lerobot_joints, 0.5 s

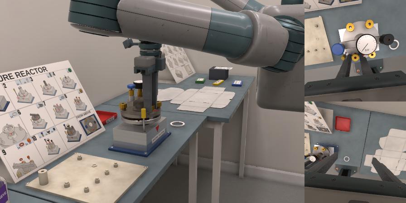R joints 122 25 -95 87 -62 100 -117, 591 -108 368, 0 0 -100, 0 -100 0, 128. L joints 108 46 -101 135 -82 81 -93, 436 188 141, 3 -2 -100, 0 -100 2, 29. Torso joints 631. Base. Camera 42 1028 414, 40 -88 -27, -91 -41 -2
{"right_j1.pos": 121.8, "right_j2.pos": 24.9, "right_j3.pos": -94.8, "right_j4.pos": 87.1, "right_j5.pos": -61.7, "right_j6.pos": 100.0, "right_j7.pos": -116.5, "right_grip.pos": 100, "left_j1.pos": 107.9, "left_j2.pos": 46.2, "left_j3.pos": -101.1, "left_j4.pos": 135.3, "left_j5.pos": -81.6, "left_j6.pos": 81.3, "left_j7.pos": -92.7, "left_grip.pos": 23, "t1.pos": 630.5, "forward.pos": 0.0, "left.pos": 0.0, "turn_left.pos": 0.0}

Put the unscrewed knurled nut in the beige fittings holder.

{"right_j1.pos": 121.8, "right_j2.pos": 24.9, "right_j3.pos": -94.8, "right_j4.pos": 87.0, "right_j5.pos": -61.6, "right_j6.pos": 100.0, "right_j7.pos": -116.5, "right_grip.pos": 100, "left_j1.pos": 110.8, "left_j2.pos": 45.4, "left_j3.pos": -104.3, "left_j4.pos": 135.2, "left_j5.pos": -80.9, "left_j6.pos": 79.4, "left_j7.pos": -29.3, "left_grip.pos": 0, "t1.pos": 630.1, "forward.pos": 0.0, "left.pos": 0.0, "turn_left.pos": 0.0}
